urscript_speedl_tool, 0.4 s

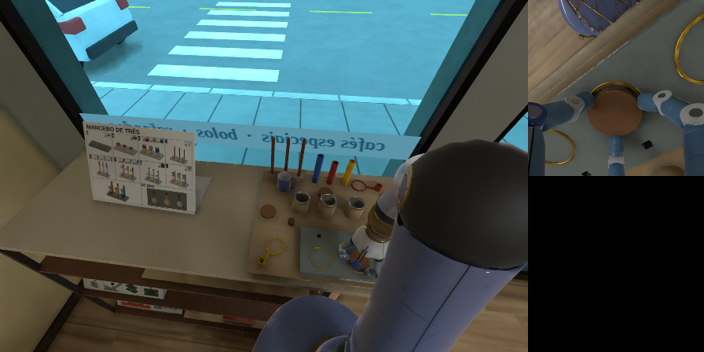R 279 638 284, 1 100 0, -29 0 96, 51, tips 0 -34 146, 28 17 145, -29 17 146. Base. Camera 698, 0 72 70, 100 0 0

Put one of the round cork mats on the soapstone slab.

speedl(in_tool([0.000, -0.001, 0.005, 0.00, 0.00, 0.00]), a=5)
rq_move(189)
set_thumb([0.000, -0.024, 0.009])
set_index([0.027, 0.016, 0.012])
set_middle([-0.025, 0.017, 0.014])
set_base([0.000, 0.000, 0.000])
